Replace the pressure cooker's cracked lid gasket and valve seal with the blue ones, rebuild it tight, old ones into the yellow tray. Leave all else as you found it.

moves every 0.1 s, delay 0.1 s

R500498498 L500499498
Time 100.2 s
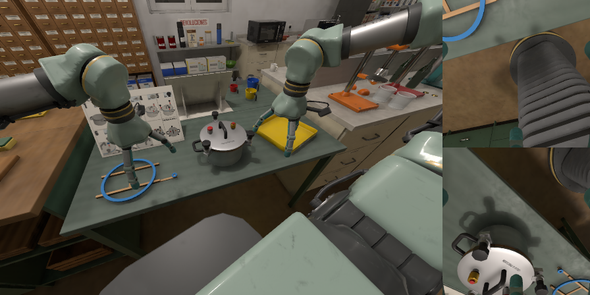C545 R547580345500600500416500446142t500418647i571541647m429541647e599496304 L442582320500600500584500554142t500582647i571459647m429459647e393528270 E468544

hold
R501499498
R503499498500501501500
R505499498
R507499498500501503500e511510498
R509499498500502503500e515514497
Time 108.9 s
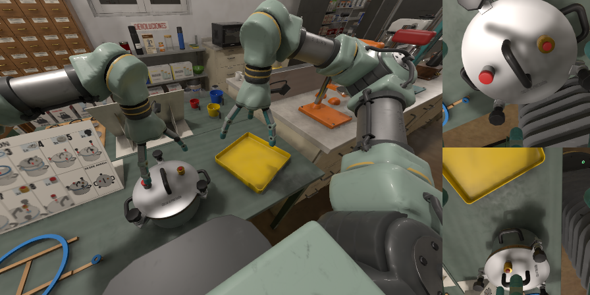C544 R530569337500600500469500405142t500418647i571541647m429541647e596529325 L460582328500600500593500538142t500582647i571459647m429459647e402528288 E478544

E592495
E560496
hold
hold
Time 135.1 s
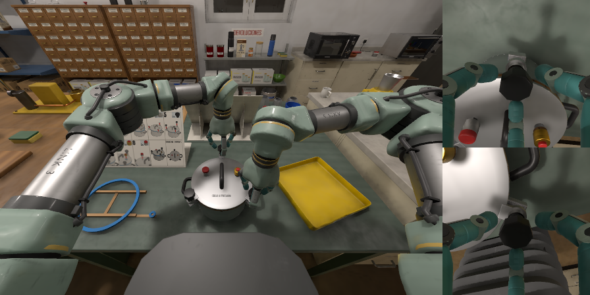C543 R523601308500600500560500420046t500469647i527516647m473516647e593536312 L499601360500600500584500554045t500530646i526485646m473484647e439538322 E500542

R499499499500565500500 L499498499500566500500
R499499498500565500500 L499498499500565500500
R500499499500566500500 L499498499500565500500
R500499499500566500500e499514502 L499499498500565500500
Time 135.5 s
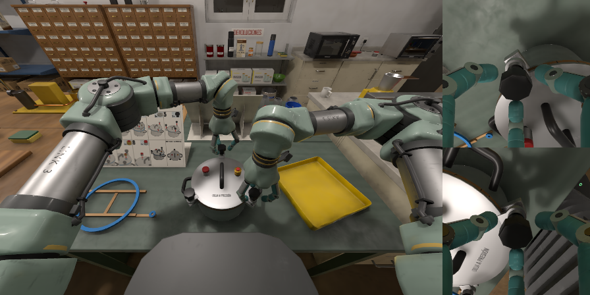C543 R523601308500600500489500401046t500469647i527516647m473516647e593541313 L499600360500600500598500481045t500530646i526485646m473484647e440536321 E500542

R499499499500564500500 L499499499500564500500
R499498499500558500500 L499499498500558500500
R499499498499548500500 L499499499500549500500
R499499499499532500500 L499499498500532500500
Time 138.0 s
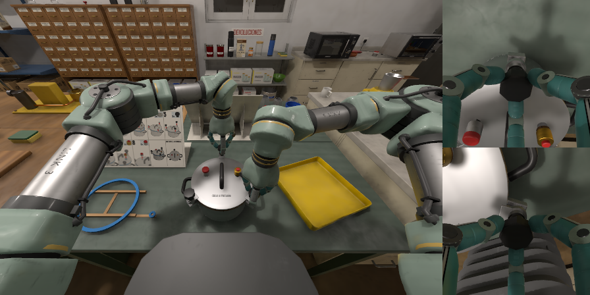C543 R523601308500600499578500437030t500477646i520512646m480511646e593535311 L499601360500600500568500573029t500522646i521490646m481488646e439539321 E500542

R499498498501431500500 L499498497500430500500
R499498498501430500500 L499498497500430500500
R499498498500430500500 L499498497500430500500
R500498498500430500500 L500498497500431500500
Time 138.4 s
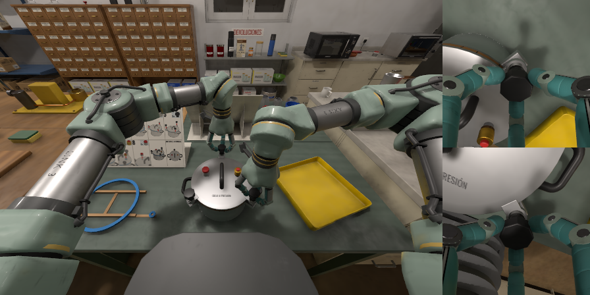C543 R523601308500600500599500513030t500478646i520512646m480511646e592530310 L499601360500600500495500600029t500523646i520490646m480489646e439542322 E500542

R500498498500430500500 L500498498500431500500
R499498498500430500500 L500498498500431500500e505513502
R499498498500430500500 L500498498500430500500
R499498499500431500500 L500498498500430500500
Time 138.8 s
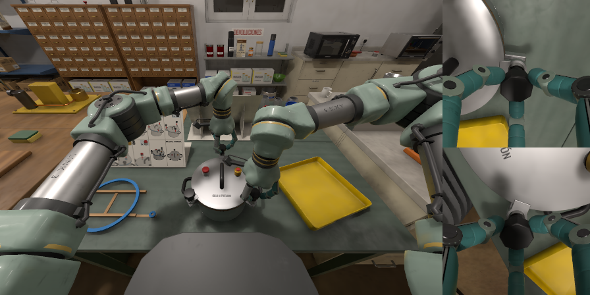C543 R523601308500600500559500581030t500478646i520512646m480512646e591526309 L499601360500600500425500566029t500523646i520490646m480489646e439546322 E500542

R500498499500431500500t500512495i487489493m515492492 L500498498500430500500
R499498499500431501500 L499498498500430500500
R500498498500430500500e498489497 L499498498500431500500e505516501
R499498499500431500500 L499498498500432500500
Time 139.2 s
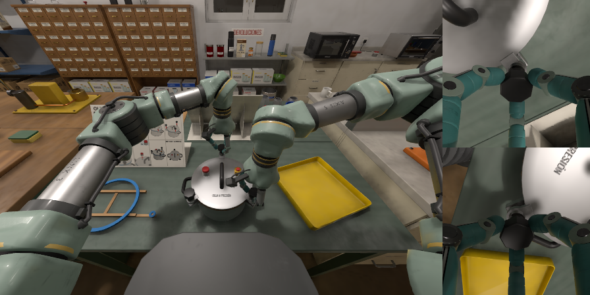C543 R523601308500600500484500599029t500478646i520511646m481512646e591523309 L499600360500600500400500491029t500522645i520489646m480489646e439549323 E500542

R499498499500438500500 L500498498500439500500
R499497499500448500500 L499497498500448500500
R499497498500467500500i485491493m514491493 L500497498500466500500
R499497498500483500500
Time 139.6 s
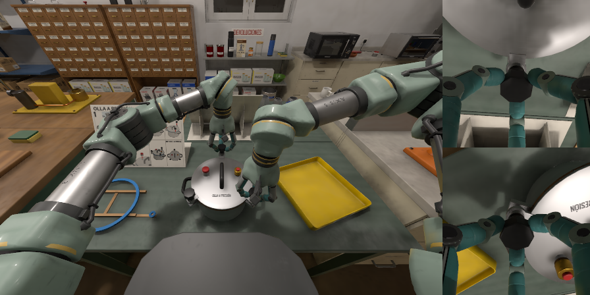C543 R523600309500600500431500573029t500478646i521511646m481512645e590520308 L499600360500600500422500437029t500522645i520489646m479489646e440553323 E500542

hold
R499499499500499500500
hold
R499498499 L499498499
R500495498 L499495499
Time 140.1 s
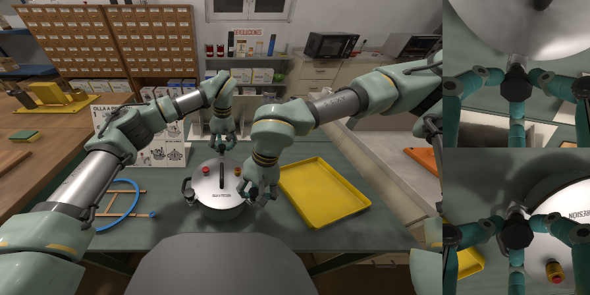C543 R523600309500600500425500566029t500478646i521511646m481512645e590519308 L499600360500600500428500430029t500522645i519489646m479489646e440554323 E500542

R500490498500501500500 L499491499
R503485499500505500500 L497484499500503500500
R507483499500511500500 L493480501500507500500
R519489501500525500500 L481482507500516500500
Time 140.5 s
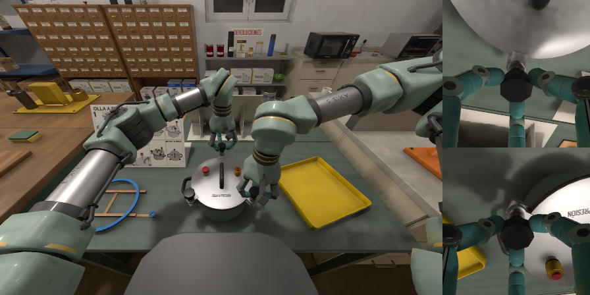C543 R524597308500600500427500568029t500478646i521511646m481512645e591517306 L498597360500600500427500432029t500522645i520489646m479489646e440550323 E500542

R531499501500538500500 L469491514500525500500
R541511502500551500500 L459509519500537500500
R544519502500558500500 L456526521500545500500
R542525502500563499500e537525483 L460542518500550500500
